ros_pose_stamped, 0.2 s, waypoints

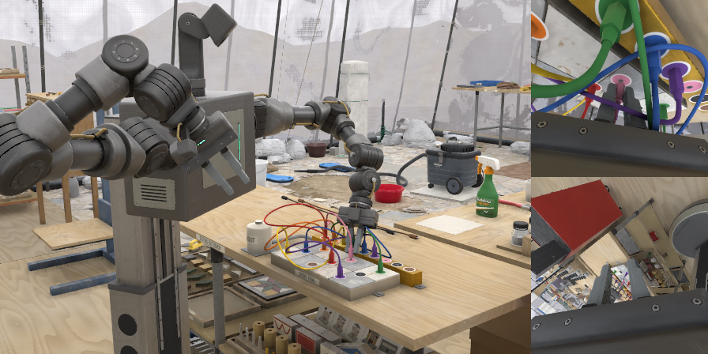R 357 -361 414, 37 47 -80, -70 -42 -57, 24. L 354 337 66, -1 -53 -85, 100 -1 -1, 13. Base. Camera 882 -1325 659, -42 88 -21, 90 43 -2
right_pose: {position: {x: 0.3572, y: -0.3612, z: 0.4142}, orientation: {x: -0.841, y: 0.439, z: -0.060, w: 0.310}}
right_gripper: {position: 0.0241}
left_pose: {position: {x: 0.3541, y: 0.3373, z: 0.0660}, orientation: {x: 0.683, y: 0.675, z: -0.200, w: 0.193}}
left_gripper: {position: 0.0131}
base: {forward: 0.0000, left: 0.0000, turn_left: 0.000}

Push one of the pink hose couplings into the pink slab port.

right_pose: {position: {x: 0.3578, y: -0.3610, z: 0.4139}, orientation: {x: -0.841, y: 0.440, z: -0.060, w: 0.309}}
left_pose: {position: {x: 0.3541, y: 0.3372, z: 0.0519}, orientation: {x: 0.683, y: 0.676, z: -0.199, w: 0.193}}
left_gripper: {position: 0.0000}
